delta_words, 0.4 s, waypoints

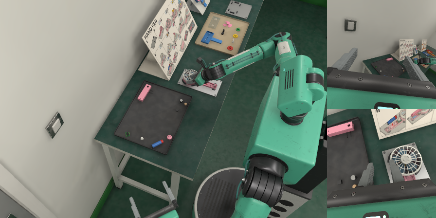R 166 1428 1120, -59 74 34, 49 0 87, 37. L -37 1050 342, -41 7 91, 90 -13 41, 110. Base. Camera 1526, 1 84 54, 100 -1 0

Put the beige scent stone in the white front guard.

R left 21 down 11 near 94 tipnear 1 ccw 4 tipright 1 L right 0 B500500500
